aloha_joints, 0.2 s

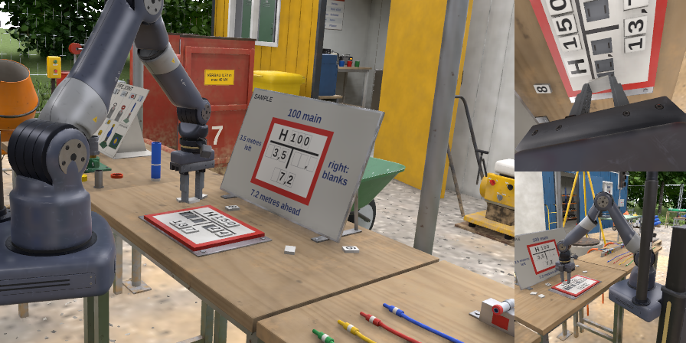R joints -42 43 89 -1 47 107, 402 302 63, 1 -1 -100, -90 -43 0, 35. Torso joints 516. Base. Camera 70 -1060 486, 34 91 -24, 94 -34 6
[-0.726, 0.756, 1.559, -0.012, 0.824, 1.860, 0.32, 0.516, 0.000, 0.000, 0.000]

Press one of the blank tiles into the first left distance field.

[-0.748, 0.755, 1.591, -0.013, 0.796, 2.014, 0.00, 0.516, 0.000, 0.000, 0.000]
